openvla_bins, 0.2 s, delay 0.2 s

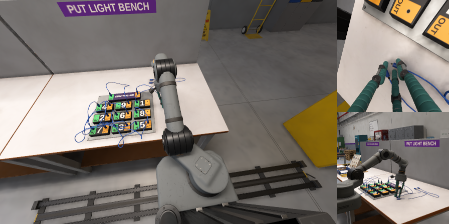R -19 -42 876, 13 80 58, -98 0 21, 29. Base. Head -8 55. Camera 710, 0 -57 -82

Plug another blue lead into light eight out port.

128 128 128 128 128 128 58 128 128 128 128 128
